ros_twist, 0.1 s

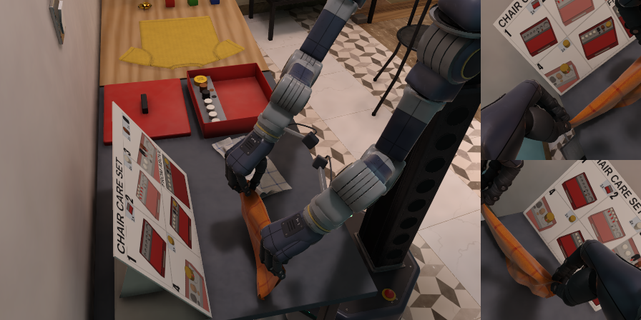R 462 199 908, 0 0 -100, 92 40 0, 0, tips 15 33 124, 20 47 124, 5 46 124, -12 47 122, -27 49 109. L 441 388 907, -1 0 -100, -100 4 1, 0, tips 15 -35 125, 20 -48 125, 5 -48 125, -13 -47 122, -28 -49 110. Base. Camera 631 851 1633, -16 -71 -69, -98 20 3

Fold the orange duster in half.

right_twist: {linear: {x: -0.134, y: -0.013, z: -0.110}, angular: {x: 0.00, y: 0.00, z: 0.00}}
right_gripper: {position: 0.000}
right_thumb: {thumb_x: 0.000, thumb_y: 0.000, thumb_z: 0.000}
right_index: {index_x: 0.000, index_y: 0.000, index_z: 0.000}
right_middle: {middle_x: 0.000, middle_y: 0.000, middle_z: 0.000}
right_ring: {ring_x: 0.000, ring_y: 0.000, ring_z: 0.000}
right_little: {little_x: 0.000, little_y: 0.000, little_z: 0.000}
left_twist: {linear: {x: -0.139, y: -0.018, z: -0.110}, angular: {x: 0.00, y: 0.00, z: 0.00}}
left_gripper: {position: 0.000}
left_thumb: {thumb_x: 0.000, thumb_y: 0.000, thumb_z: 0.000}
left_index: {index_x: 0.000, index_y: 0.000, index_z: 0.000}
left_middle: {middle_x: 0.000, middle_y: 0.000, middle_z: 0.000}
left_ring: {ring_x: 0.000, ring_y: 0.000, ring_z: 0.000}
left_little: {little_x: 0.000, little_y: 0.000, little_z: 0.000}
cmd_vel: {linear: {x: 0.000, y: 0.000}, angular: {z: 0.00}}
